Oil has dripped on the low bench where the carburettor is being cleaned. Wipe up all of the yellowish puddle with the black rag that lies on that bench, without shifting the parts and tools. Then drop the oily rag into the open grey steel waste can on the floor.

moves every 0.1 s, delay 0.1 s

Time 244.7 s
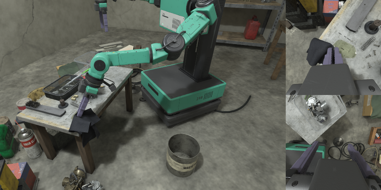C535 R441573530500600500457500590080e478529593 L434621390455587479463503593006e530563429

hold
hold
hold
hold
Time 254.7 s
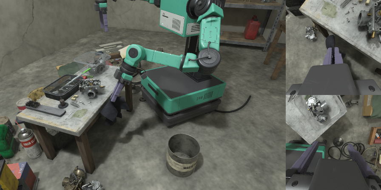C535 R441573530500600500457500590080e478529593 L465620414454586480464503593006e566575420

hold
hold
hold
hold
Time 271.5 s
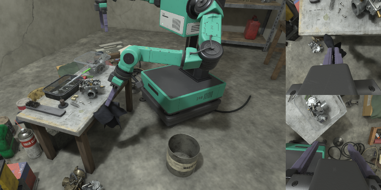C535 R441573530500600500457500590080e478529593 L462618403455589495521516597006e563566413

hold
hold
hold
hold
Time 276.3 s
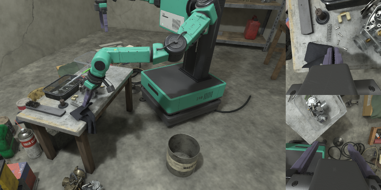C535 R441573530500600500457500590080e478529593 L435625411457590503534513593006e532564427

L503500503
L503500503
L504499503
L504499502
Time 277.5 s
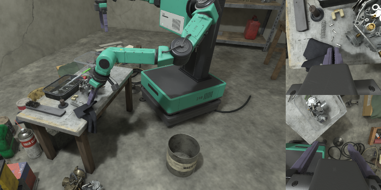C535 R441573530500600500457500590080e478529593 L439625413457590503535513593006e538567425

L503499502
hold
hold
hold
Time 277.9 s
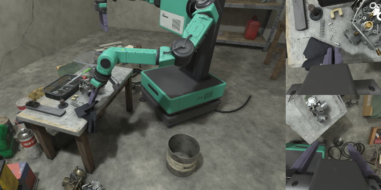C535 R441573530500600500457500590080e478529593 L440624414457590503534513593006e539567424

hold
L502500500
L503500500
L504500500
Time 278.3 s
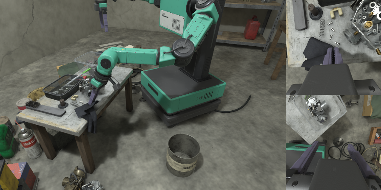C535 R441573530500600500457500590080e478529593 L440625414457590503535513593006e539567424

L504499500
L504499500
L504499500
L503499501
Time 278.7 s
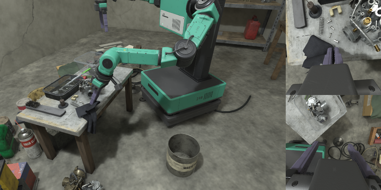C535 R441573530500600500457500590080e478529593 L442624414457590503534513593006e541568423

L503500500
L504500500499500500500
L504500500
L504499500
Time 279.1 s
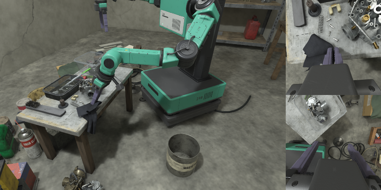C535 R441573530500600500457500590080e478529593 L443624414456590503534514593006e543568422

L504499500
L503499501
L503500500
L504500500
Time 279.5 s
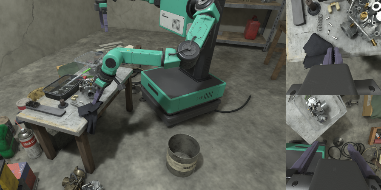C535 R441573530500600500457500590080e478529593 L445624414456590503535514593006e544569421

L504500500
L504499500
L503499500
L503499500
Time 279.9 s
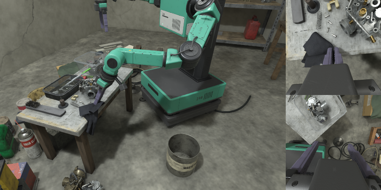C535 R441573530500600500457500590080e478529593 L447624413457590503534514593006e546569421

L504499500
L507499499
L509499499
L512498498
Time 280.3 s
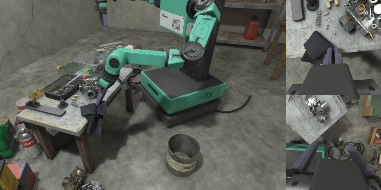C535 R441573530500600500457500590080e478529593 L449624413457590503534514593006e548569420

L513496496
L513495495500499500500
L511494494501497500500
L512493491501492498500
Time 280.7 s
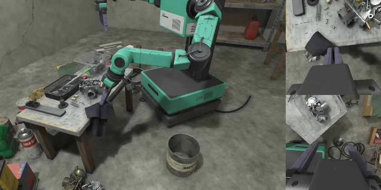C535 R441573530500600500457500590080e478529593 L454623411456590502533514593006e554569417

L515490488501488497500
L518487485502485497500
L520485483502484497500
L518487485502485497500
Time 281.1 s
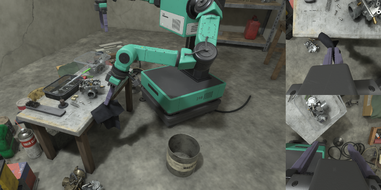C535 R441573530500600500457500590080e478529593 L461618406459591497516511598006e558568415

L513489488501488497500
L507494493
L503497498500498499500
hold
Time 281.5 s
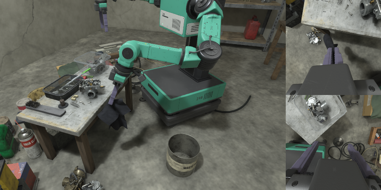C535 R441573530500600500457500590080e478529593 L466615401463593493503509600006e561566413

L500500500
hold
hold
hold
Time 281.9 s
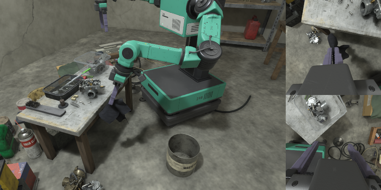C535 R441573530500600500457500590080e478529593 L466615401463593493502509600006e561566413

hold
hold
hold
hold
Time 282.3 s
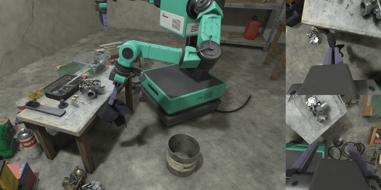C535 R441573530500600500457500590080e478529593 L466615401463593493502509600006e561566413

hold
hold
hold
hold
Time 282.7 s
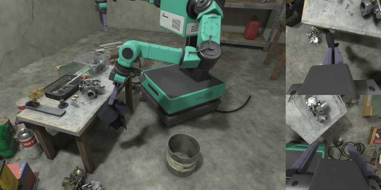C535 R441573530500600500457500590080e478529593 L466615401463593493502509600006e561566413

hold
hold
hold
hold
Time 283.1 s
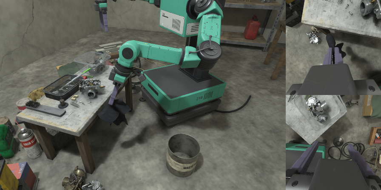C535 R441573530500600500457500590080e478529593 L466615401463593493502509600006e561566413

hold
hold
hold
hold
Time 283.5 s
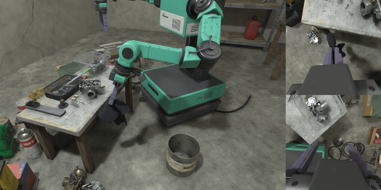C535 R441573530500600500457500590080e478529593 L466615401463593493502509600006e561566413

hold
hold
hold
hold
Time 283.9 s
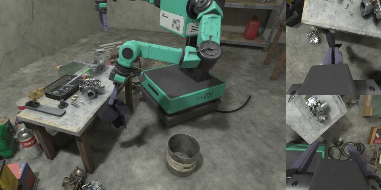C535 R441573530500600500457500590080e478529593 L466615401463593493502509600006e561566413

hold
hold
hold
hold
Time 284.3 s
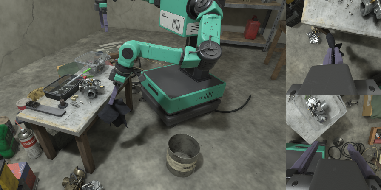C535 R441573530500600500457500590080e478529593 L466615401463593493502509600006e561566413

hold
hold
hold
hold
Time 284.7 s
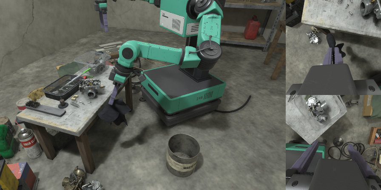C535 R441573530500600500457500590080e478529593 L466615401463593493502509600006e561566413

hold
hold
hold
hold
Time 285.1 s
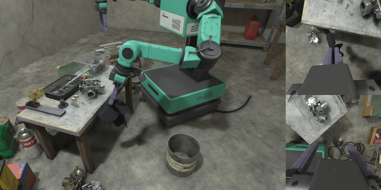C535 R441573530500600500457500590080e478529593 L466615401463593493502509600006e561566413

hold
L514501498500498499500
L529502496501497498500
L542503494502495497500
